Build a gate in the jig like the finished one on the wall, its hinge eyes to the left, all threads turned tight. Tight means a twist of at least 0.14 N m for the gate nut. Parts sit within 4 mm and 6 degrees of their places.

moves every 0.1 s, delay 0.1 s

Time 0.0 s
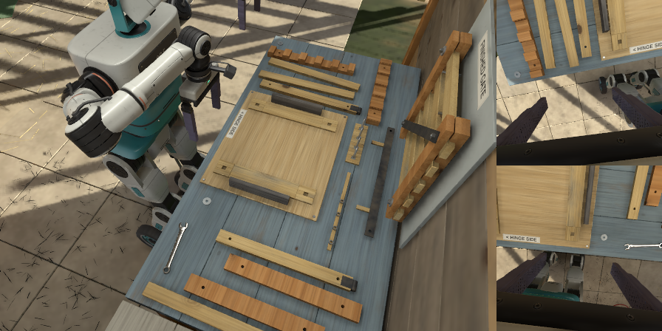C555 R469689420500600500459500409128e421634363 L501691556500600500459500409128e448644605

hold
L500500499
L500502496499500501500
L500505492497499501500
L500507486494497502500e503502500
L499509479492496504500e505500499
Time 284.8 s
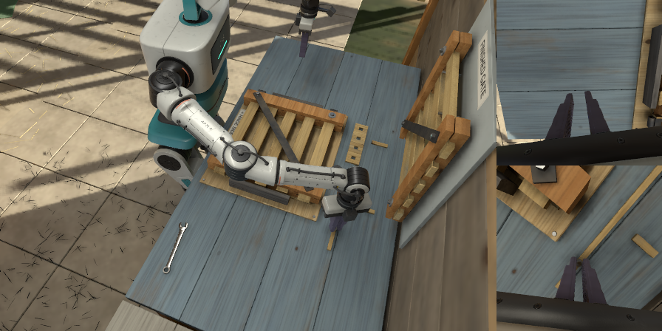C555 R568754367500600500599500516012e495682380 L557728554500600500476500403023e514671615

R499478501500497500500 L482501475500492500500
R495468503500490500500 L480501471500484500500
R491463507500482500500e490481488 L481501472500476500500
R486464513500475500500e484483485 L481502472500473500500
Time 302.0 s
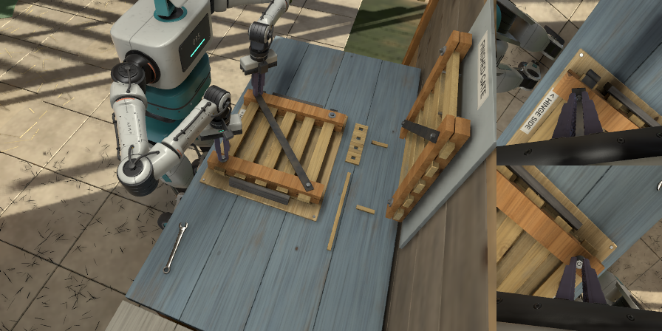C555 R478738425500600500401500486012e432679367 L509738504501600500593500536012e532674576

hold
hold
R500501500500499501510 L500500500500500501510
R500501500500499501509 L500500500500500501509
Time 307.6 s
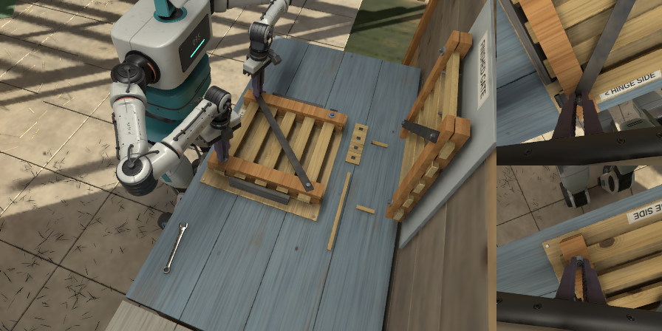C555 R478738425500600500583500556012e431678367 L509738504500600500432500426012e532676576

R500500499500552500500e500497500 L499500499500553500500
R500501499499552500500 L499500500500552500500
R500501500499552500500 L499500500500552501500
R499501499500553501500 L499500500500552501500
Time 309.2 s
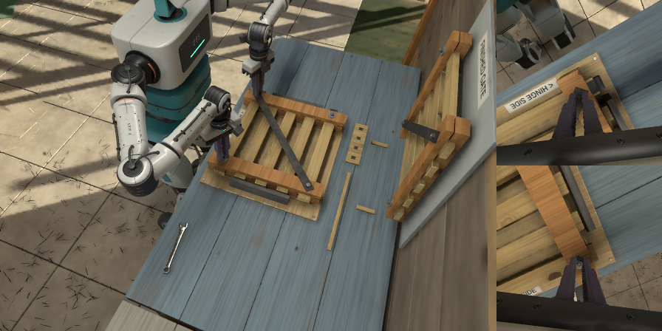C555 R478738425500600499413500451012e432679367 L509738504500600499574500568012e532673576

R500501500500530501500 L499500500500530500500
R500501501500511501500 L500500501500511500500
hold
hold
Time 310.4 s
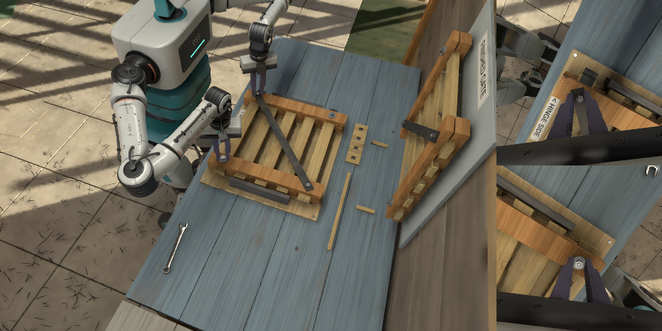C555 R478738425500600500400500496021e432680367 L509738504500600500596500527021e532674576

R500500500500458500500 L500500500500458500500
R500500500500449500500 L500500500500449501500
R500500500500448500500 L500500500500448501500e500498501
R500500500500448500500 L500500500500448500500
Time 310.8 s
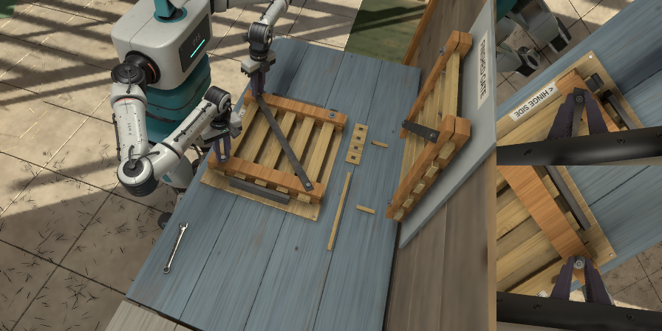C555 R478738425500600500417500445021e432679367 L509738504500600500569500573021e532674576

R500500500500447500500 L500500500500448500500
R500500500500447500500e501496501 L500500500500447500500
R500500500500448500500 L500500500500447500500
R500500499500448500500 L499500500500448500500
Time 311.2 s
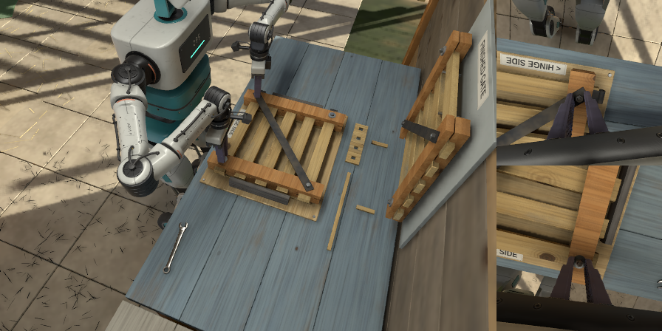C555 R478738425500600500482500402021e432679367 L509738504500600499495501600021e532674576

R500500499500448500500 L500500500500448500500
R500500500500448500500 L500500500500448500500
R500500500500447500500 L500500500500448501500
R500500500499447500500e501497500 L500500500500447501500e501498500
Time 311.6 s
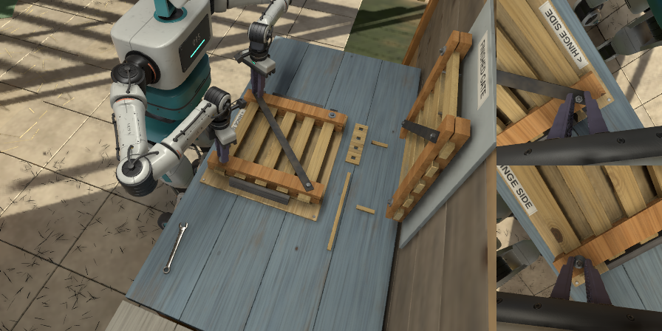C555 R478738425500600500558500419021e431679367 L509738504501600499425501566021e532675576

R500500500499448500500 L500500500500447500500
R500500500500448500500 L500500500500448500500
R500500500500448500500 L500500500500448501500
R500500500500448500500 L500500500500447501500
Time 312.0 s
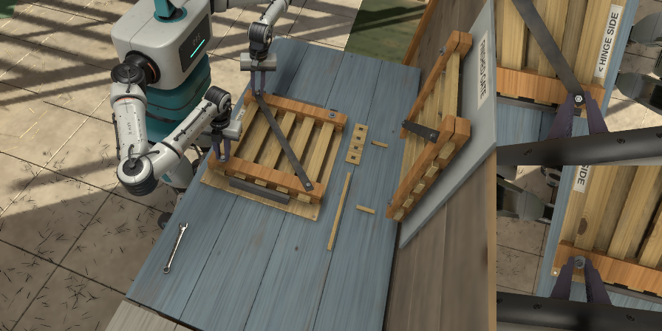C555 R478738425500600500599500486021e432678367 L509738504500600499400500492021e532675576

R500500500500447500500 L500500500500447500500
R500500500500447500500e498497499 L500500500500448500500e501498499
R500500500500448500500 L500500500500448500500
R500500500500448500500 L500500500500448500500
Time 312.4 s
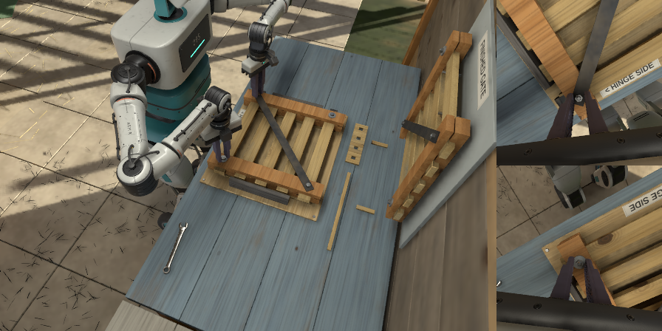C555 R478738425500600500579500562021e432678367 L509738504500600500437500422021e532675576

R501500500500447500500 L500500500500448501500
R500500500500447500500 L500500500500447501500
R500500500500448500500 L500500500500447500500e500500500
R500500500500448500500 L500500500500448500500
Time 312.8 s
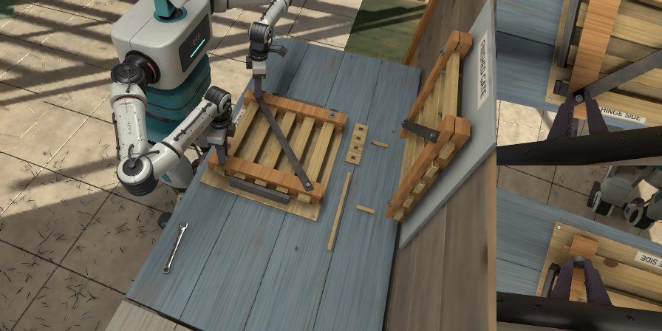C555 R478738425500600500510500600021e432678367 L509738504500600500513500401021e532676576

R500500500500451500500 L500500500500452500500
R500500500500470500500 L500501500500470500500
R500500500500490500500 L500500500500490500500
hold
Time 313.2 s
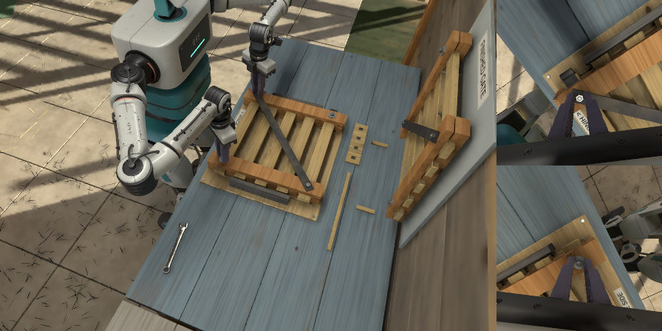C555 R478738425500600500449500586021e432678367 L509738504500600500569500428021e532677576

hold
R500500500500501500479 L500500500500500500479
hold
hold
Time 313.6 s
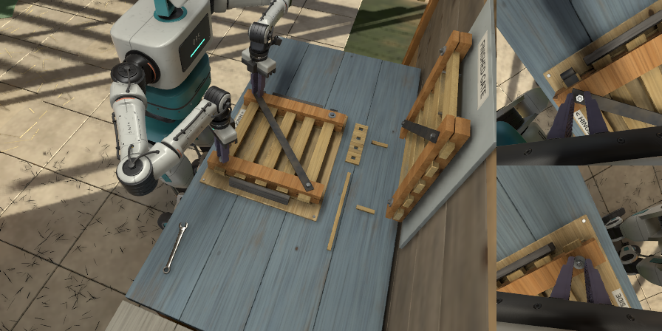C555 R478738425500600500446500584021e432678367 L509738504500600500572500430021e532677576

hold
hold
hold
R500500500500503500500 L500500500500504500500
R500500500500522500500e501497500 L500500500500522500500
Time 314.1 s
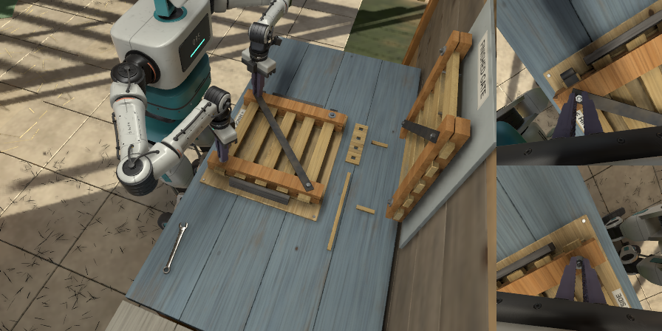C555 R478738425500600500446500584012e432678367 L509738504500600500572500430012e532677576

R500500500501542500500 L500500500499542500500e499496500
R500500500501551500500 L500500500499551500500
R500500500500552500500 L500500500500552500500
R500500500500552500500 L500500500500552500500
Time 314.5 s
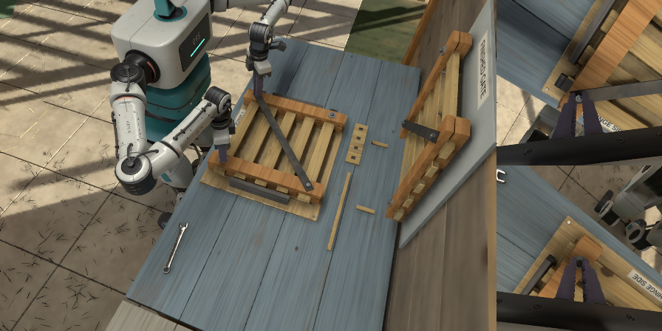C555 R478738425500600500497500600012e431677366 L509738504500600500526500403012e532676576

R500500500500552500500 L500500500500553500500
R500500500500553500500 L499500500500553500500
R500500500500553500500 L499500499500552500500
R500500500500552500500 L499500499500552500500e501497501
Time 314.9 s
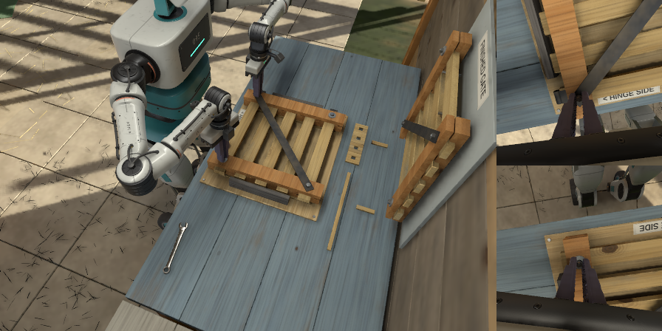C555 R478738425500600500570500572012e431678367 L509738504500600500448500415012e532676576

R500500500500552500500e501498500 L499500500500552500500
R500500500500552500500 L500500500500553501500
R500500500500553500500 L500500500500553501500
R500500499500553500500 L499500500500552500500
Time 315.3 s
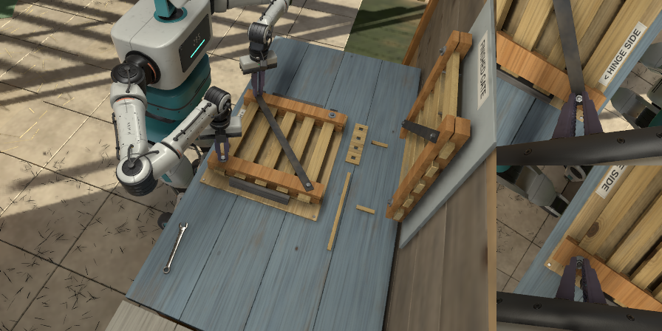C555 R478738425500600500600500500012e431678366 L509738504501600500402501478012e532675576

R500500499500552500500 L499500500500552500500e500498500
R500500499500552500500 L499500500500552501500
R500500500500553501500 L499500500500552501500
R500500500500553501500e502498500 L499500500500553500500
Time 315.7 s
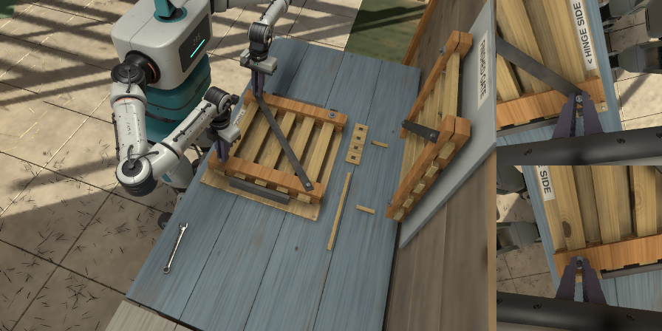C555 R478738425500600500569500428012e431679367 L509738504500600500416501555012e532675576

R499500500499552500500 L499501500500553500500e500497500
R499500500500552500500 L499500500500552500500
R499501500500552500500 L499500500501552500500
R499501500500553501500 L500500500501553500500
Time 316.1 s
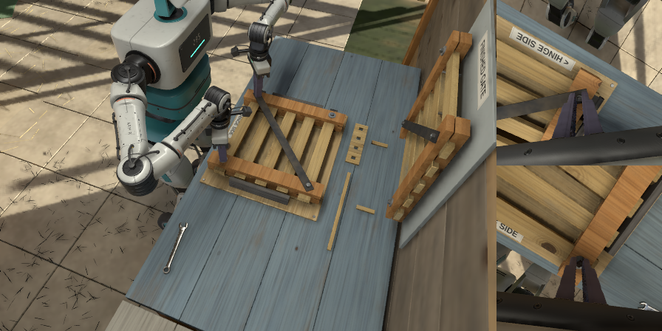C555 R478738425500600500495500400012e431678367 L509739504501600499482501598012e532674576

R499500500500552501500 L500500501500553501500
R499500500500552500500 L500500501500552501500
R499500500500553500500 L499501500500552500500e500498499
R500500500501553500500 L499501500500552499500
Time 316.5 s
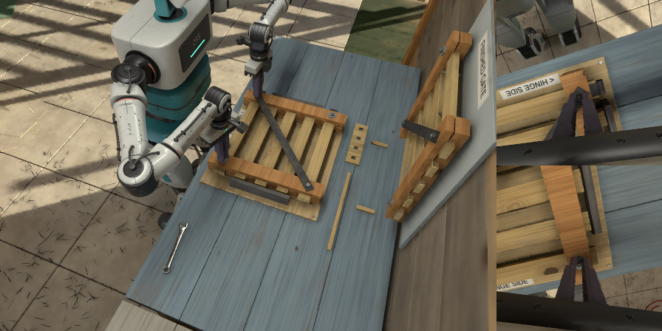C555 R478738425500600500432500427012e432680367 L509739504500600499550501587012e532675576

R500501500501549501500 L500500500500549500500
R500500500500530501500 L500500500500530500500
L500500500500510500500
R499500500500501500500
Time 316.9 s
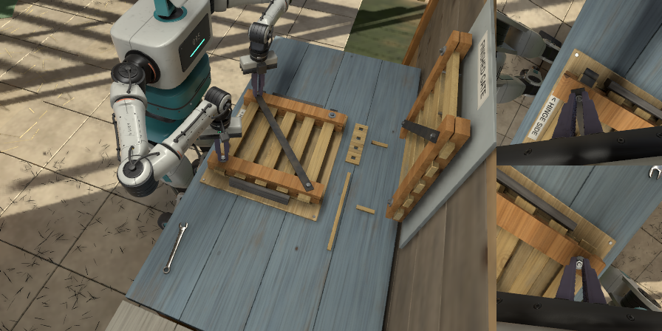C555 R478738425500600500400500494012e432680367 L509739504500600499596500529012e532674576

hold
R500500500500500500510 L500500500500500500510
R500500500500500500509 L500500500500500500509
hold
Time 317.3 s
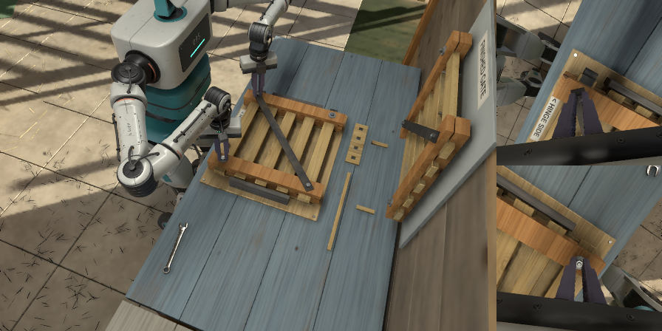C555 R478738425500600500400500496012e431680367 L509739504500600499596500527012e532674576

hold
R500500500500496500500 L500500500500496500500
R500500500500477500500 L500500500500478500500
R500500500500458500500e501496500 L500500500500458500500e500499499
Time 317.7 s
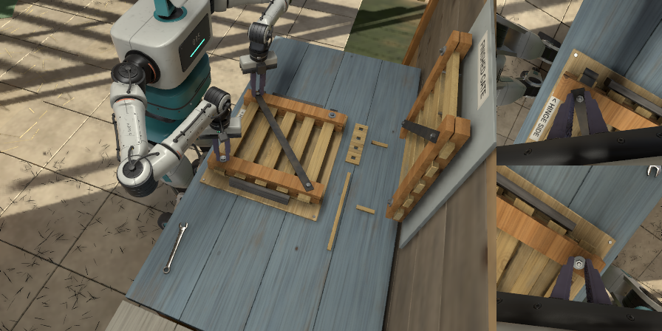C555 R478738425500600500400500493021e431680367 L509739504500600499596500530021e532674576

R500500500500450500500 L500500500500449501500
R500500500500448500500 L500500500500448501500
R500500500500447500500 L500500500500448500500
R500500500499447500500 L500500500500448500500e500499499
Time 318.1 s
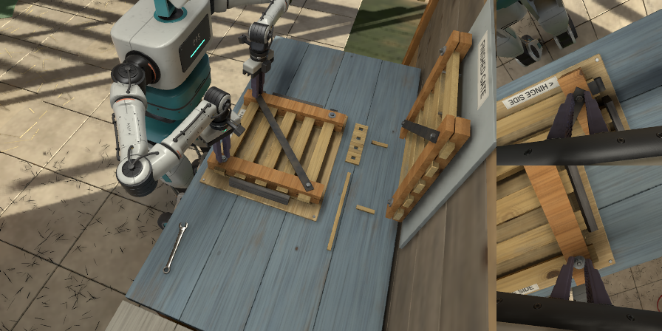C555 R478738425500600500429500429021e431679367 L509739504500600499553501585021e532674576

R500500500499448500500 L500500500500447500500
R500500500500448500500 L500500500500447500500
R500500500500448500500e500496500 L500500500500448501500
R500500500500448500500 L500500500500448501500
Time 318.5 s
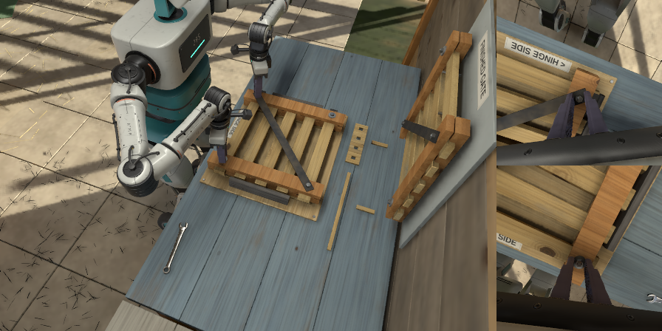C555 R478738425500600500502500400021e431680367 L509739504500600499475501597021e532675576

R500500500500447500500 L500500500500447500500
R500500500500447500500 L500500500500448500500e500499499
R500500499500448500500 L500500500500448500500
R500500500500448500500 L500500501500447500500
